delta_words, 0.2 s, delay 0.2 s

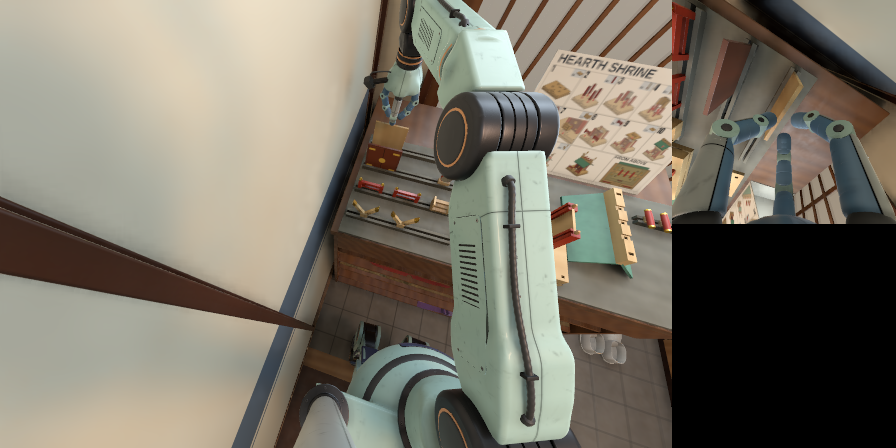R 167 501 570, 0 100 0, 31 0 95, 20, tips 0 -18 147, 15 9 146, -16 9 146. Base. Camera 641, 0 91 42, 100 0 0

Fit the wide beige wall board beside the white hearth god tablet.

R right 1 down 23 tipaway 0 open 7t500497500i504502500m497502500 B500500500
